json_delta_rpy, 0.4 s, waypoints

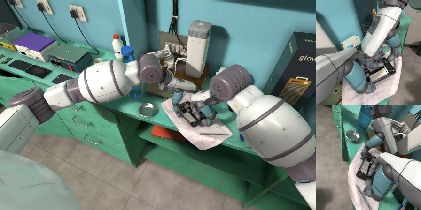R 697 -136 41, -18 -18 -97, 69 68 -26, 7, tips 24 37 133, 27 75 136, 9 55 81. L 742 -68 32, -22 -24 -95, -71 70 -1, 69, tips 22 -15 154, 30 -104 154, 5 -104 154. Camera 235 -148 671, 59 25 -77, 34 -94 -5

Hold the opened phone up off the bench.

{"right": {"position": {"x": -0.1, "y": -0.1, "z": 11.7}, "grip": 0.00, "thumb": {"thumb_x": 0.1, "thumb_y": 3.6, "thumb_z": -1.4}, "index": {"index_x": 0.2, "index_y": -3.3, "index_z": -1.4}, "middle": {"middle_x": 0.0, "middle_y": 0.0, "middle_z": 0.8}}, "left": {"position": {"x": 0.0, "y": 0.0, "z": 11.7}, "grip": 0.46, "thumb": {"thumb_x": 3.0, "thumb_y": -38.8, "thumb_z": -8.1}, "index": {"index_x": -0.3, "index_y": 26.3, "index_z": -3.8}, "middle": {"middle_x": 0.3, "middle_y": 16.2, "middle_z": -2.9}}}
